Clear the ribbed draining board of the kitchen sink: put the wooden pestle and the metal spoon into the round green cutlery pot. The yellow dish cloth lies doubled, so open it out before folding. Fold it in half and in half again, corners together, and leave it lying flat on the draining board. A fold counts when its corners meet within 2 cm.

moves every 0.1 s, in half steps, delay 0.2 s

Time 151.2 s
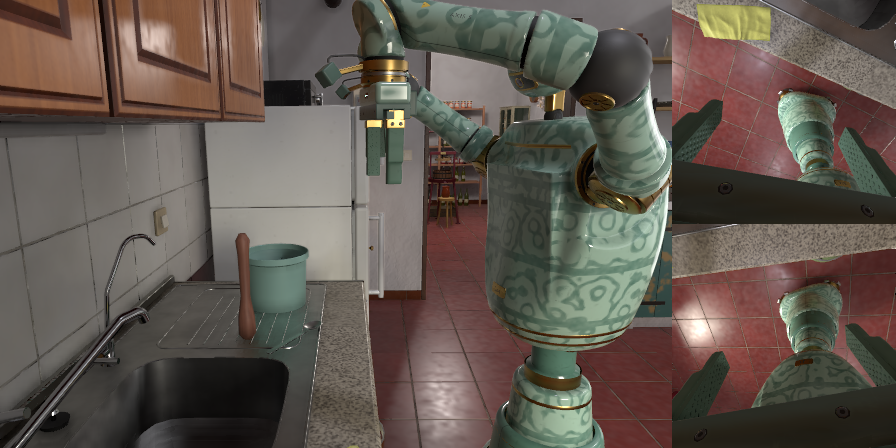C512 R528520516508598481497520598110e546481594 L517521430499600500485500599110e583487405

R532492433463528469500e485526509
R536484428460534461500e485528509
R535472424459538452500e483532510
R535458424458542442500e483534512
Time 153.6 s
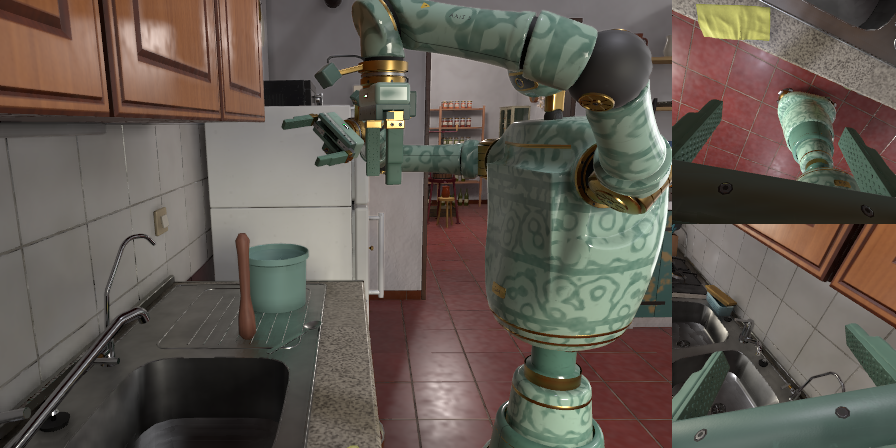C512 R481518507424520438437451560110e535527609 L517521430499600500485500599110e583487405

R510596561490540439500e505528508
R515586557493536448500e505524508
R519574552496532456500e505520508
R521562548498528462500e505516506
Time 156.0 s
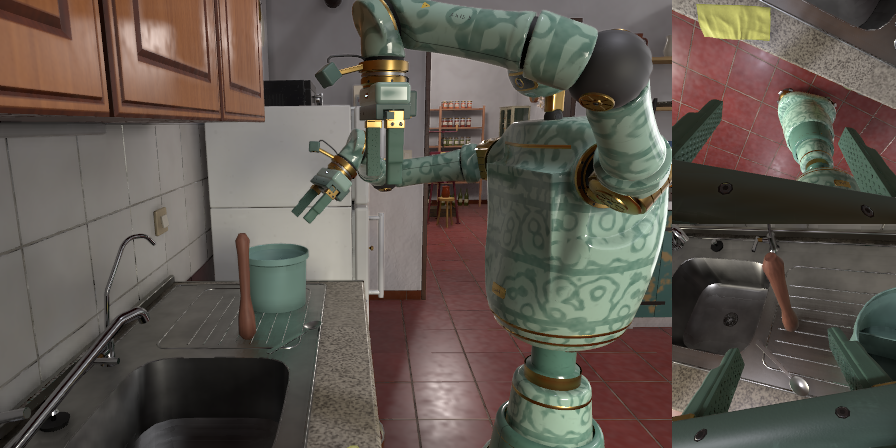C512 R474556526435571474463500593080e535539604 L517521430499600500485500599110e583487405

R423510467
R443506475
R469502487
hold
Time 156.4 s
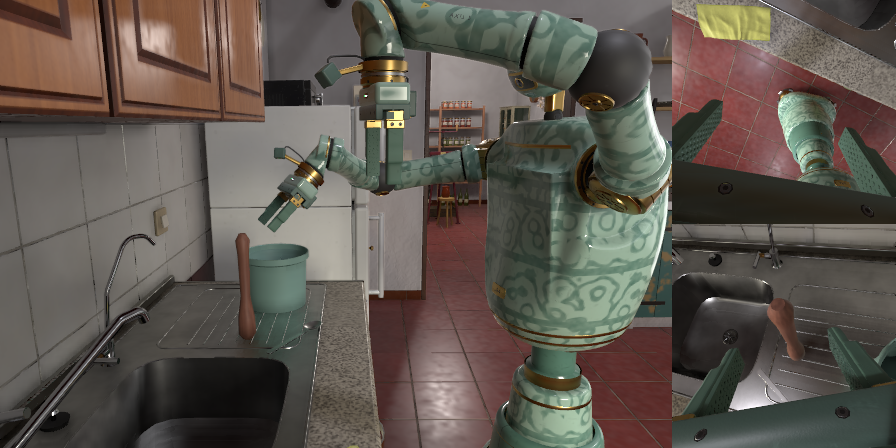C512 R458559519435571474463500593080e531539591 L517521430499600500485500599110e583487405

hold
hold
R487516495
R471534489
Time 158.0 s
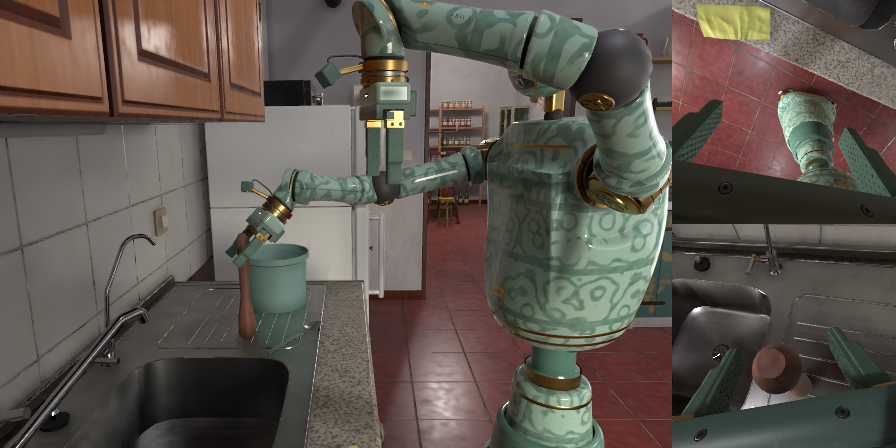C512 R442576513434571474463500593080e531544576 L517521430499600500485500599110e583487405

R500498500500500500460
R500498500500500500460
R502498500500500500466
hold
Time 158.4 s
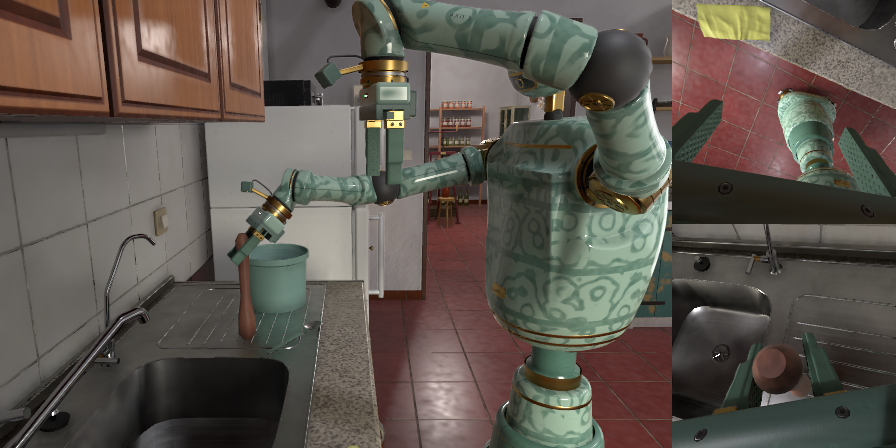C512 R442576513434571474463500593030e531544576 L517521430499600500485500599110e583487405

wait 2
R502470502498502500500
R505438506498502502500
R518412520497506510500
R531402535495510516500e498480564
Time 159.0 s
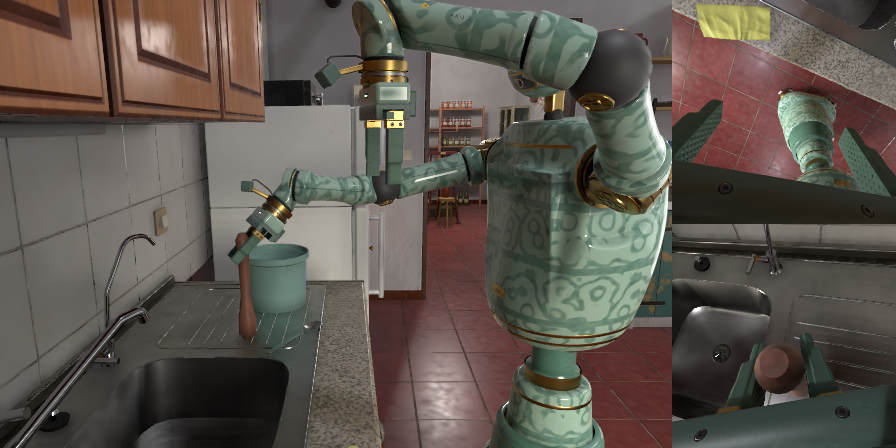C512 R442572514434570474464500593030e531542577 L517521430499600500485500599110e583487405

R536396547492512521500e501480572
R539398551492514523500e504482568
R539404555492516523500
R540414563494516521500
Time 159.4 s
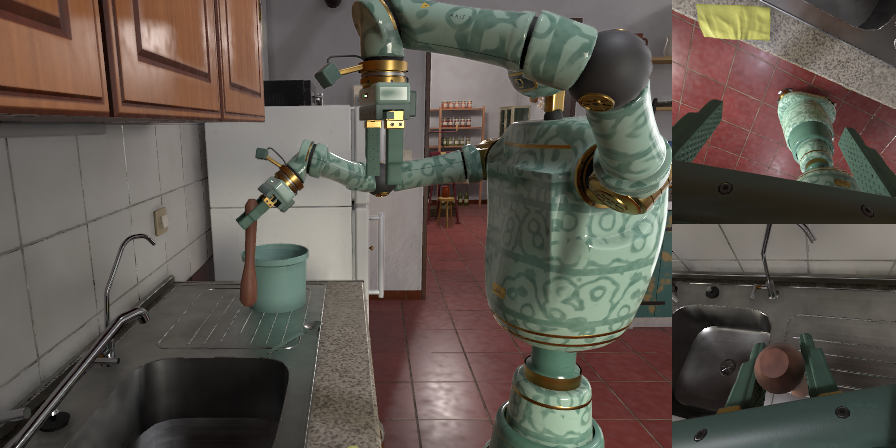C512 R448552521424561477471500596030e531538591 L517521430499600500485500599110e583487405

R534436583495514516500
R527462602495514514500
R521486615497514510500
R517498617499514506500e542504588
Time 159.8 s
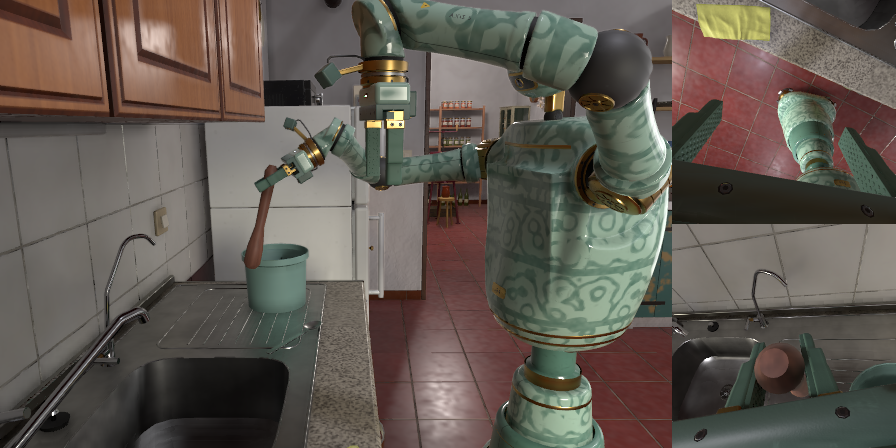C512 R457536539413547484482500598030e535537606 L517521430499600500485500599110e583487405

R515504617500514504500e548502588
R514504613500512504500e552502582
R513504595500510504500e546500566
R509500574498508504500
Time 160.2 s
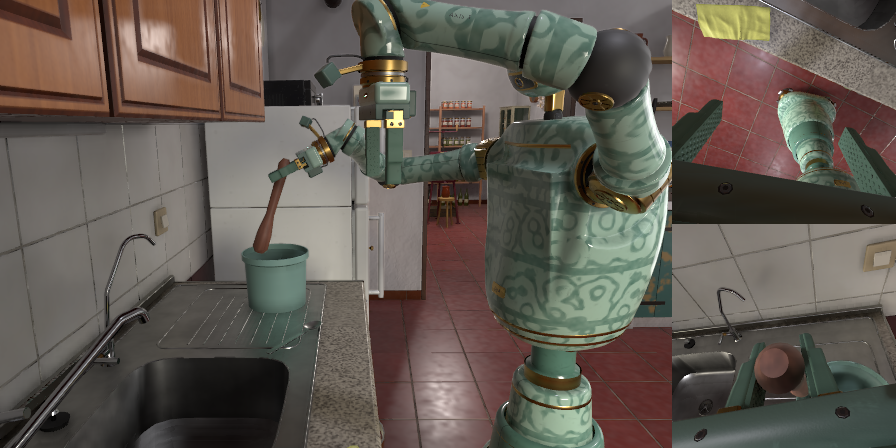C512 R461536563410544492492500600030e545538624 L517521430499600500485500599110e583487405

R506500540500506502500
hold
hold
hold
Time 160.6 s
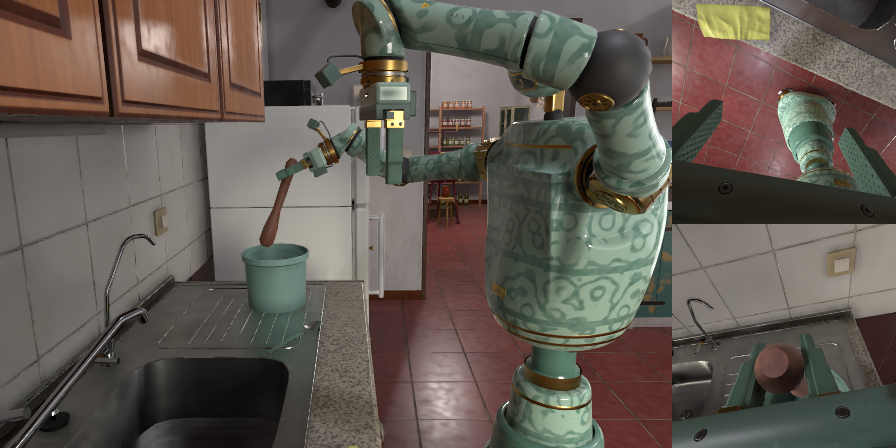C512 R462536573409542496496500600030e550538631 L517521430499600500485500599110e583487405

R488526499499500494500
R476554498501500486500
R466576497500500480500
R464584497502500478500
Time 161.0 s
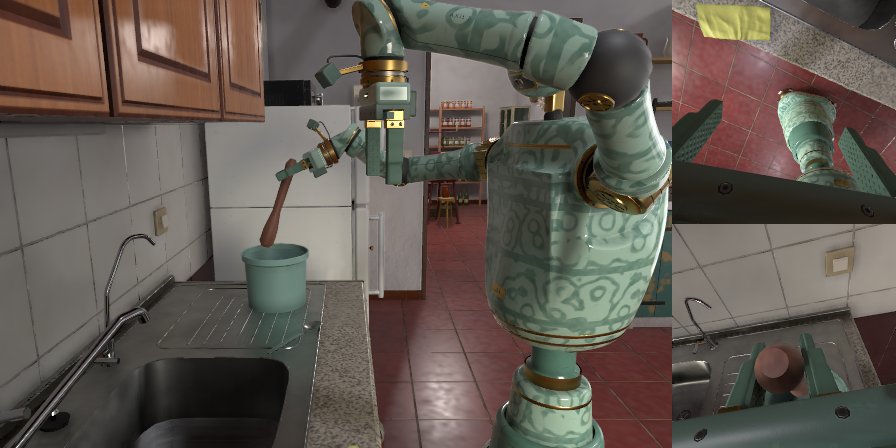C512 R460540573411545496496500600030e549539629 L517521430499600500485500599110e583487406

R466586497502498478500
R468584497502498480500
R472576497500500482500
R476566496501500484500
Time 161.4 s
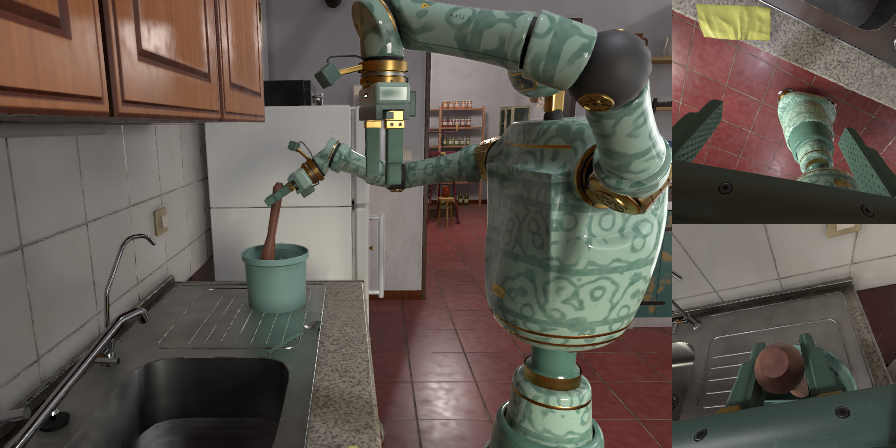C512 R453558572419559496495500600030e546543623 L517521430499600500485500599110e583487405

R482550498501500488500
R486536499501500490500
R488528499501500492500e491498485
R490524499499500494500
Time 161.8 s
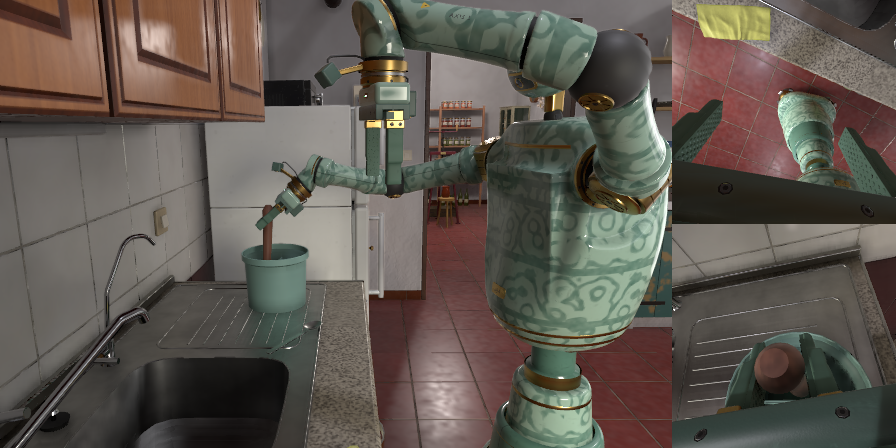C512 R447571572426567496495500600030e543546618 L517521430499600500485500599110e583487405

R496514498500500496500
R500504500
hold
hold
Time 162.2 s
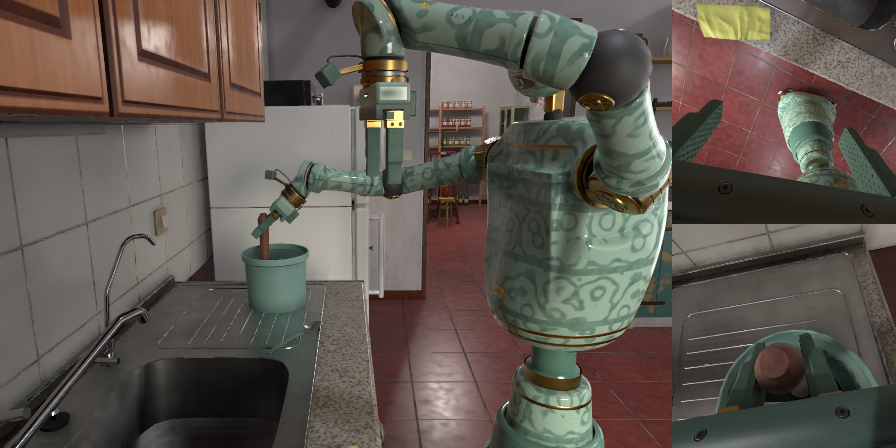C512 R446575572429570496495500600030e542546616 L517521430499600500485500599110e583487405

R500504502500500498516
hold
hold
hold
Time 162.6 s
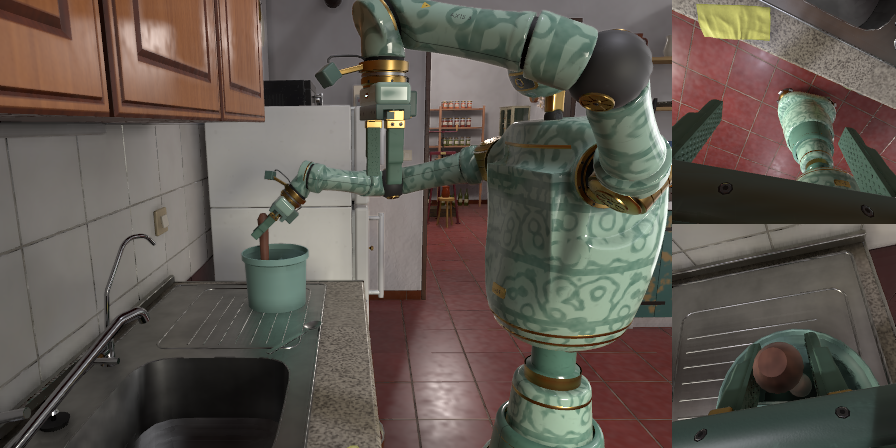C512 R445576572429571496495500600046e542546616 L517521430499600500485500599110e583487405

R506496499
R528494501
R554492501
R573488489504494496500
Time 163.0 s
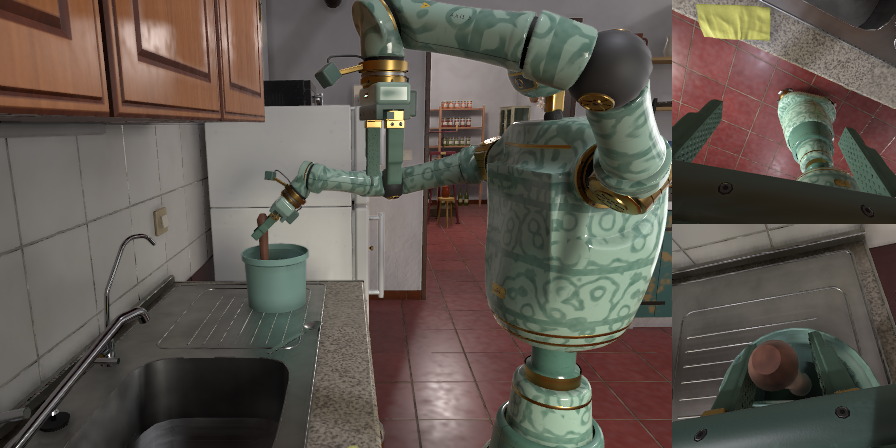C512 R448575572429571496495500600046e543546618 L517521430499600500485500599110e583487406

R578484471507488491500
R560480436512476483500
R538480406518466476500
R524480389520462472500
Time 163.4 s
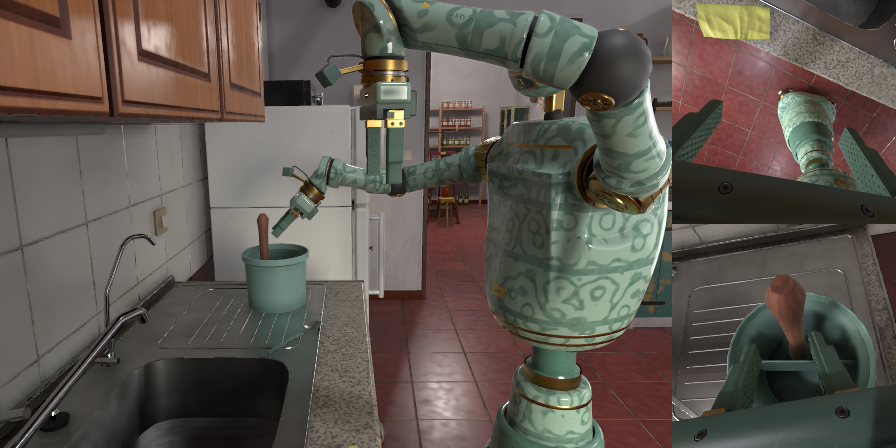C512 R462572565434575494486496599046e545544621 L517521430499600500485500599110e583487406

R522480390520460472500
R524476391518460474500
R524476393518460474500
R524478393514458475500
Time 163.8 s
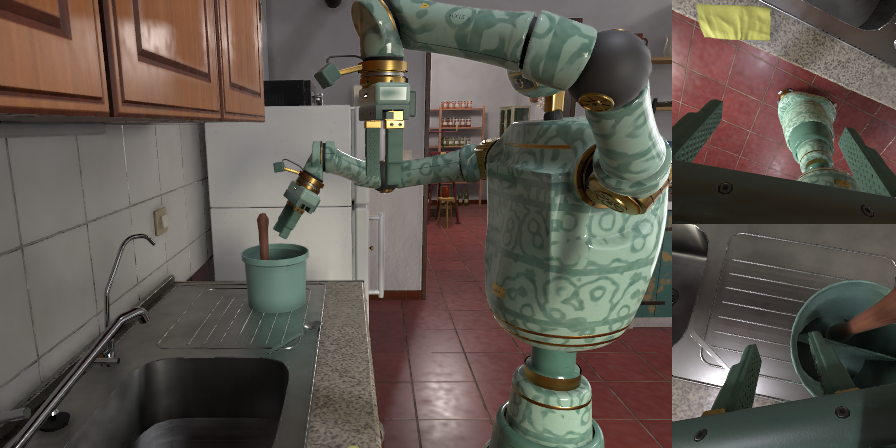C512 R466568542453588488457489590046e534538603 L517521430499600500485500599110e583487406

R522478393512456475500
R522478393508456475500
R523476397506458477500
R520480414504466482500
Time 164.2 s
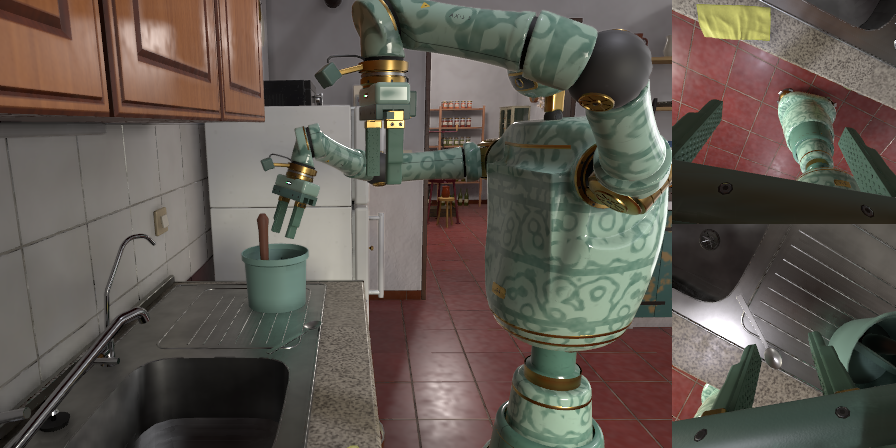C512 R470563516479596484426495568046e529530580 L517521430499600500485500599110e583487406

R514486436505474486500
R507492467
R501496492500496500500
hold
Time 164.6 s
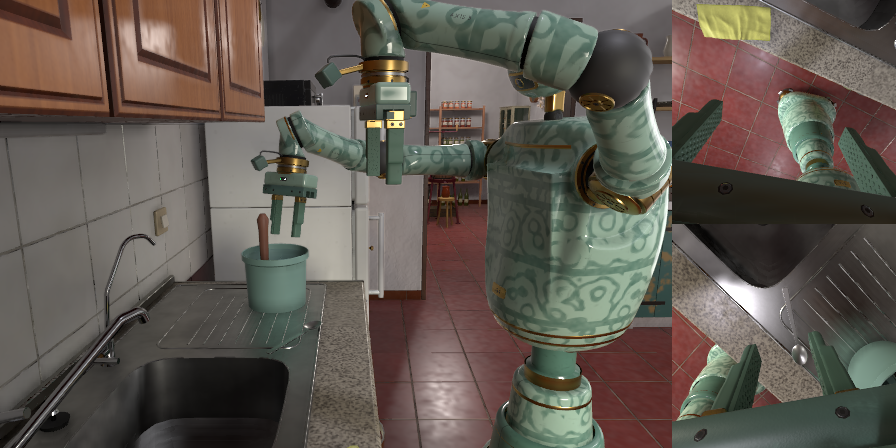C512 R473560505490598484416500555046e531523560 L517521429499600500485500599110e583487406

hold
hold
hold
hold
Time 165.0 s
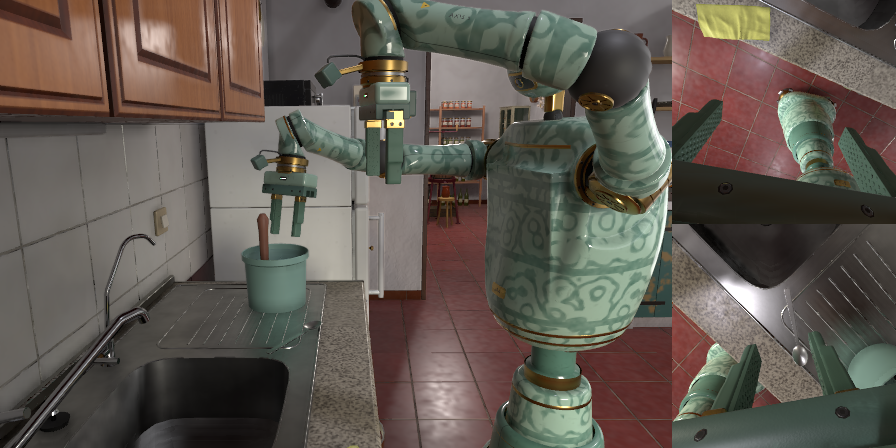C512 R473560505489598484416500555046e531523560 L517521430499600500485500599110e583487406

R502504502 L500504502
R500514500e498516498 L500512500e495520494
R500526500500500498500e496532496 L500524500e495532494
R500536500e492546501 L498538498e498532496
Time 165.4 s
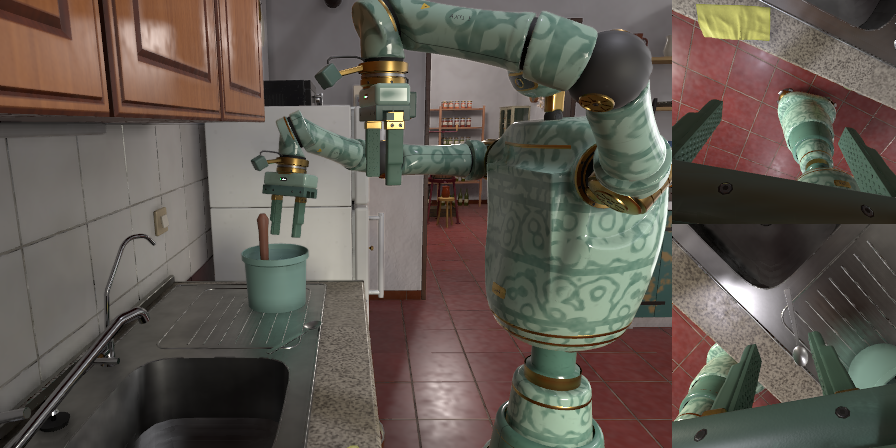C512 R473563505489598484416500555046e531525560 L517523430499600500486500599110e582489405

R500544500e488552505 L494550499500500498500e496536496
R500544500e489552507 L492554499e490542497
R500544500e489552507 L496548500e496538496
R500540500e489548507 L502538500e506528495
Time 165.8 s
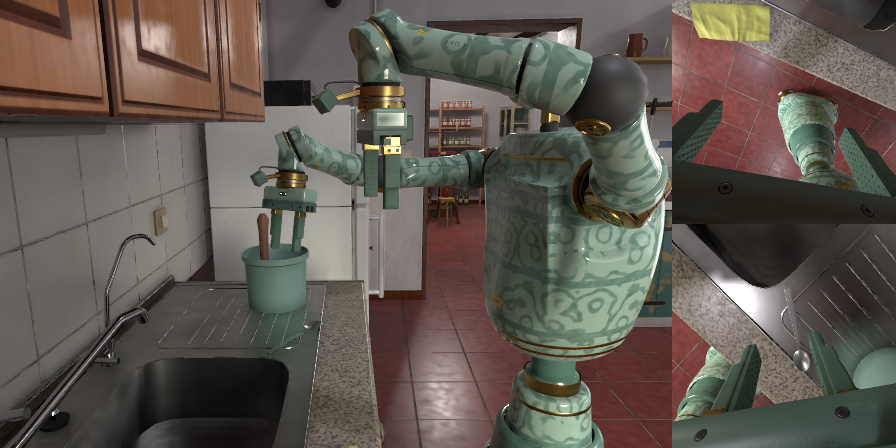C512 R472571505490598484416501555046e529535561 L515532429500600500485500599110e581497404

R502536502e489544507 L504534500e506526495
R502534502e489542507 L500538500e498532496
R500536500e487542507 L494544501500500498500e490538497
R500536500e487542507 L490550499502500496500e486542499
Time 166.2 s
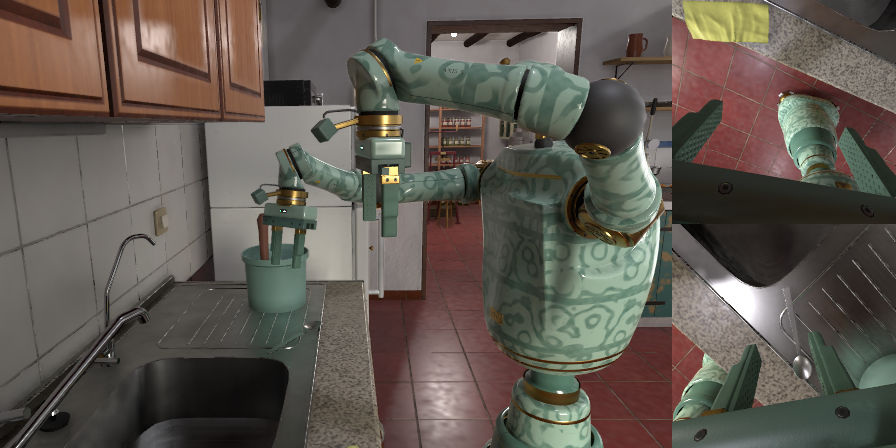C512 R472579505490598484416501555046e527545563 L515541429499600500485500599110e581504403

R500536502e487542507 L488550497e484544497
R500532500e487538507 L492544499500500498500e486542497
R502536500e485540507 L492550499500500496500e484544497
R502538500e485542509 L490554499502500496500e482546498
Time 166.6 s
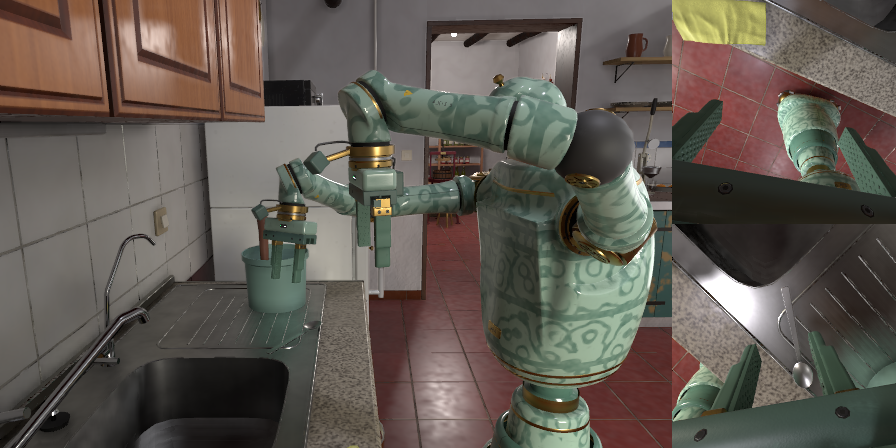C512 R472587505490598484416501555046e524554565 L513552429502600500485500599110e578513403

R500538500e485542509 L486558497502500496500e480548498
R500538500e485542509 L488558497500500496500e480548498
R502538502e485542509 L488558499500500496500e480550498
R502538502e485538511 L488554499502500496500e480548498
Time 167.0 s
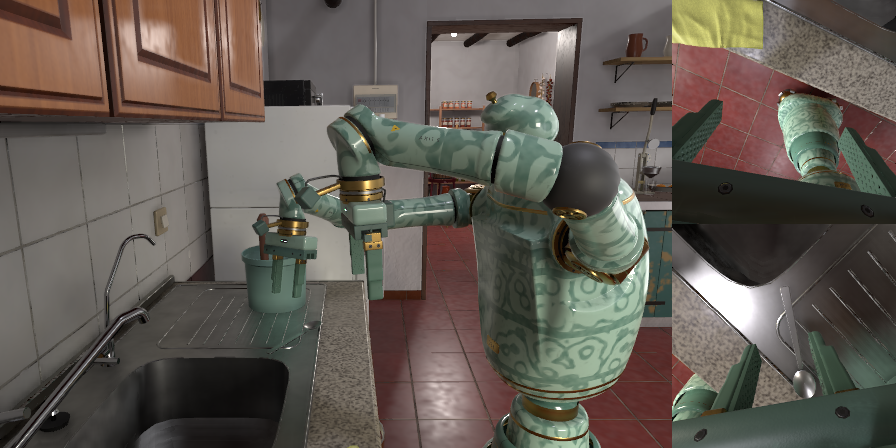C512 R472597505490598484416501555046e521563567 L510566428505600501485500599110e574523402

R502534502e485534509 L490552497502500496500e482546498
R502532500e485532509 L490552497502500496500e482544498
R502532500e483532510 L490552499500500496500e480544498
R502534500e481530512 L488552499499500494500e480546498
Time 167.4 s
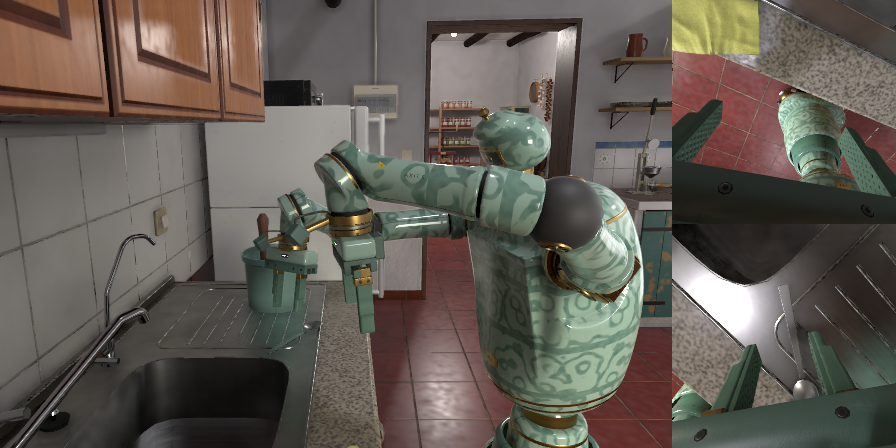C512 R472603505490598484416501555046e518571570 L507576428508600502485500599110e570533401

R502526502e481526514 L490546499e482544498
R502516502e485514511 L494532499502500498500e488534497
R504504502e493500507
L502500502500500500500
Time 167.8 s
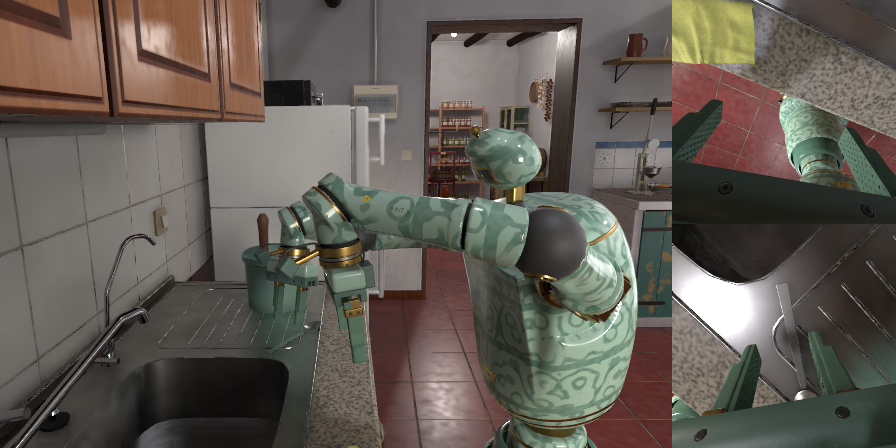C512 R472609505490598484416501555046e514577572 L505586428511599502485500599110e566542401

R504496502500500502500
hold
R498502500
R498504498502500498492
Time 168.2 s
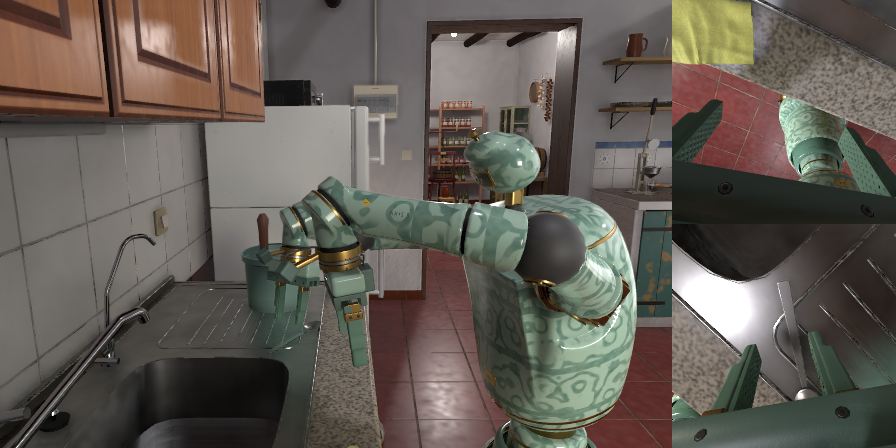C512 R473609505489598484416500555046e514576573 L505586428511599502485500599110e566542401

R487514489513500491500
R472528480525500486500
R474546480525500486500
R483560488517500490500
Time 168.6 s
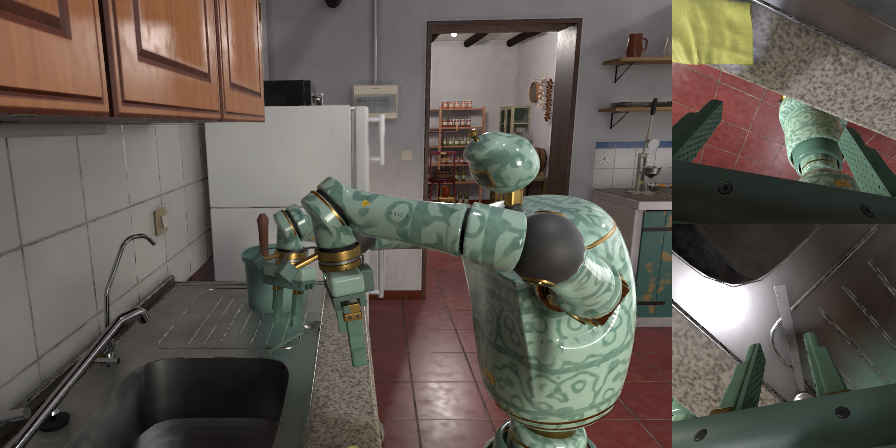C512 R469612503496600492416501555038e515574562 L505586428511599502485500599110e566542401

R492554497508502495500 L502498502
R498538498
R500520498
hold
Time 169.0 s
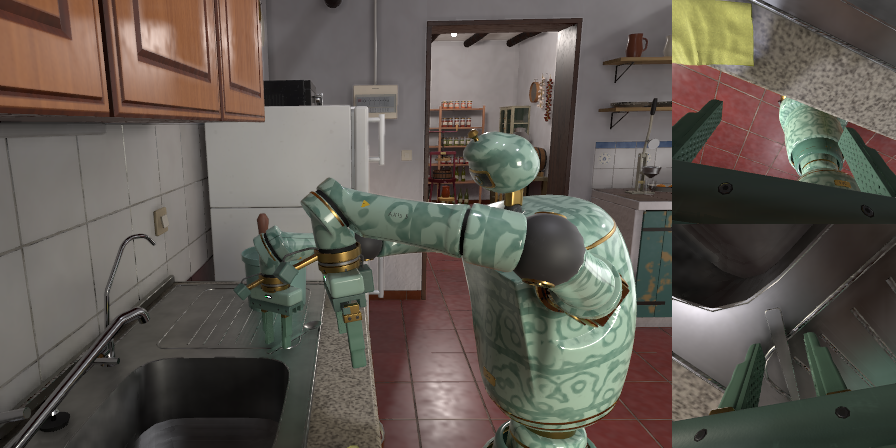C512 R467622501501600500417501556038e518576552 L505586428512599502486500599110e566542401

hold
R500510500
hold
R500508500502500500462
hold
